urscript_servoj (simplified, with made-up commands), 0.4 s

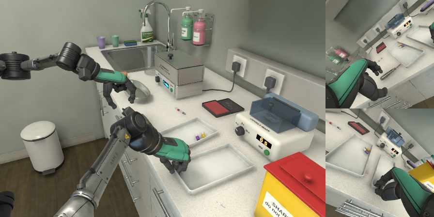R joints 65 36 -74 93 31 -68 65, 591 -112 22, 9 2 -100, 99 -6 9, 0, tips 16 40 124, 24 52 126, 7 54 125, -10 43 56, -22 42 51. L joints 54 48 -52 119 30 -83 57, 523 152 122, 17 2 -98, -98 -2 -18, 44, tips 15 -17 124, 23 -76 125, 6 -76 125, -10 -41 66, -21 -39 60. Torso joints 317. Camera 370 -529 491, 35 79 -50, 91 -41 -1
right: servoj([1.1386, 0.6356, -1.2894, 1.6302, 0.5381, -1.1858, 1.1403])
right: rq_move(255)
right: set_thumb([0.016, 0.040, 0.124])
right: set_index([0.024, 0.052, 0.126])
right: set_middle([0.007, 0.054, 0.125])
right: set_ring([-0.010, 0.043, 0.056])
right: set_little([-0.022, 0.042, 0.051])
left: servoj([0.9455, 0.8318, -0.9160, 2.0810, 0.5183, -1.4455, 1.0018])
left: rq_move(137)
left: set_thumb([0.015, -0.017, 0.124])
left: set_index([0.023, -0.076, 0.125])
left: set_middle([0.006, -0.076, 0.125])
left: set_ring([-0.010, -0.041, 0.066])
left: set_little([-0.021, -0.039, 0.060])
set_torso([0.317])

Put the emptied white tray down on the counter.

right: servoj([1.1441, 0.6313, -1.2833, 1.6201, 0.5653, -1.1932, 1.1242])
right: rq_move(248)
right: set_thumb([0.016, 0.037, 0.125])
right: set_index([0.024, 0.055, 0.126])
right: set_middle([0.008, 0.057, 0.125])
right: set_ring([-0.011, 0.042, 0.056])
right: set_little([-0.021, 0.042, 0.051])
left: servoj([0.9444, 0.8332, -0.9159, 2.0822, 0.5181, -1.4448, 1.0023])
left: rq_move(138)
left: set_thumb([0.015, -0.016, 0.124])
